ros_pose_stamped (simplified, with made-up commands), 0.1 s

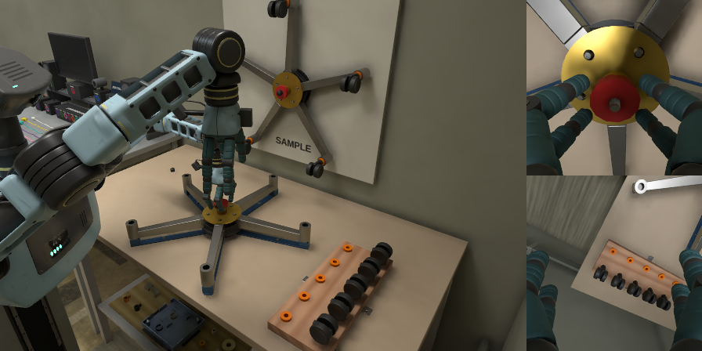R 474 35 398, 0 0 -100, 0 100 0, 112, tips 19 -66 131, 19 66 131, -19 66 131, -19 -66 131. L 357 380 106, 0 0 -100, 26 97 0, 43, tips 19 29 131, 19 -29 130, -19 -29 131, -19 29 131. Base. Camera 639 -575 715, -13 88 -46, 99 15 -1
right_pose: {position: {x: 0.4740, y: 0.0348, z: 0.3977}, orientation: {x: 0.000, y: -1.000, z: 0.001, w: 0.001}}
right_gripper: {position: 0.1117}
right_thumb: {thumb_x: 0.0186, thumb_y: -0.0658, thumb_z: 0.1312}
right_index: {index_x: 0.0186, index_y: 0.0657, index_z: 0.1312}
right_middle: {middle_x: -0.0186, middle_y: 0.0657, middle_z: 0.1312}
right_ring: {ring_x: -0.0186, ring_y: -0.0657, ring_z: 0.1312}
left_pose: {position: {x: 0.3574, y: 0.3799, z: 0.1058}, orientation: {x: -0.131, y: -0.991, z: -0.001, w: 0.001}}
left_gripper: {position: 0.0425}
left_thumb: {thumb_x: 0.0191, thumb_y: 0.0292, thumb_z: 0.1311}
left_index: {index_x: 0.0186, index_y: -0.0295, index_z: 0.1305}
left_middle: {middle_x: -0.0186, middle_y: -0.0292, middle_z: 0.1306}
left_ring: {ring_x: -0.0186, ring_y: 0.0292, ring_z: 0.1309}
base: {forward: 0.0000, left: 0.0000, turn_left: 0.000}

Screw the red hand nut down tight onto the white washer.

right_pose: {position: {x: 0.4742, y: 0.0349, z: 0.3978}, orientation: {x: 0.000, y: -1.000, z: 0.001, w: 0.001}}
left_pose: {position: {x: 0.3578, y: 0.3800, z: 0.1049}, orientation: {x: 0.121, y: -0.993, z: 0.000, w: 0.001}}
left_gripper: {position: 0.0337}
left_thumb: {thumb_x: 0.0181, thumb_y: 0.0242, thumb_z: 0.1311}
left_index: {index_x: 0.0186, index_y: -0.0255, index_z: 0.1305}
left_middle: {middle_x: -0.0186, middle_y: -0.0253, middle_z: 0.1306}
left_ring: {ring_x: -0.0186, ring_y: 0.0242, ring_z: 0.1309}
base: {forward: 0.0000, left: -0.0001, turn_left: 0.000}
